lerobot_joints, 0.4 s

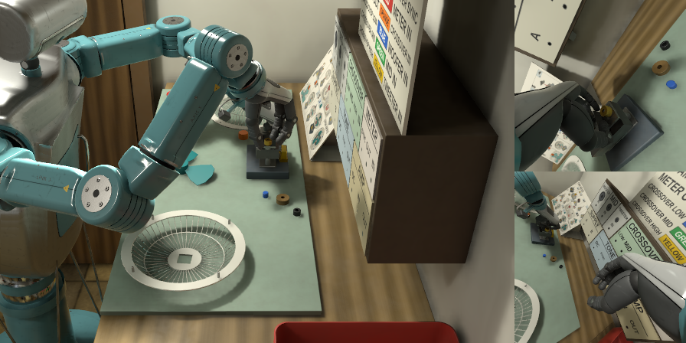R joints 109 34 -46 77 81 -100 2, 602 -213 1136, 0 0 -100, 79 62 0, 24, tips 15 28 124, 24 66 125, 6 66 126. L joints 107 36 -93 101 54 -85 63, 613 188 902, 0 24 -97, -100 0 0, 13, tips 17 -29 106, 17 -71 109, 6 -44 74. Torso joints 190. Base. Camera 573 -1144 1671, 1 84 -54, 100 0 1
{"right_j1.pos": 109.3, "right_j2.pos": 34.3, "right_j3.pos": -46.1, "right_j4.pos": 76.6, "right_j5.pos": 80.5, "right_j6.pos": -99.7, "right_j7.pos": 2.0, "right_grip.pos": 25, "right_thumb_x.pos": 14.8, "right_thumb_y.pos": 27.6, "right_thumb_z.pos": 124.4, "right_index_x.pos": 24.2, "right_index_y.pos": 66.5, "right_index_z.pos": 125.1, "right_middle_x.pos": 6.3, "right_middle_y.pos": 65.9, "right_middle_z.pos": 125.5, "left_j1.pos": 107.0, "left_j2.pos": 36.3, "left_j3.pos": -92.7, "left_j4.pos": 101.4, "left_j5.pos": 53.5, "left_j6.pos": -84.6, "left_j7.pos": 62.8, "left_grip.pos": 14, "left_thumb_x.pos": 16.8, "left_thumb_y.pos": -29.2, "left_thumb_z.pos": 106.2, "left_index_x.pos": 16.5, "left_index_y.pos": -71.0, "left_index_z.pos": 109.5, "left_middle_x.pos": 6.2, "left_middle_y.pos": -43.6, "left_middle_z.pos": 74.1, "t1.pos": 190.1, "forward.pos": 0.0, "left.pos": 0.0, "turn_left.pos": 0.0}

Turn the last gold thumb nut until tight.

{"right_j1.pos": 109.0, "right_j2.pos": 34.5, "right_j3.pos": -46.0, "right_j4.pos": 76.9, "right_j5.pos": 80.6, "right_j6.pos": -99.6, "right_j7.pos": 2.0, "right_grip.pos": 25, "right_thumb_x.pos": 14.7, "right_thumb_y.pos": 27.3, "right_thumb_z.pos": 124.4, "right_index_x.pos": 24.3, "right_index_y.pos": 66.6, "right_index_z.pos": 125.1, "right_middle_x.pos": 6.3, "right_middle_y.pos": 66.1, "right_middle_z.pos": 125.6, "left_j1.pos": 107.4, "left_j2.pos": 32.3, "left_j3.pos": -93.5, "left_j4.pos": 102.3, "left_j5.pos": 53.8, "left_j6.pos": -87.2, "left_j7.pos": 67.1, "left_grip.pos": 11, "left_thumb_x.pos": 17.2, "left_thumb_y.pos": -26.9, "left_thumb_z.pos": 106.8, "left_index_x.pos": 17.9, "left_index_y.pos": -62.4, "left_index_z.pos": 106.9, "left_middle_x.pos": 6.2, "left_middle_y.pos": -43.7, "left_middle_z.pos": 75.1, "t1.pos": 191.4, "forward.pos": -0.1, "left.pos": 0.2, "turn_left.pos": 0.1}
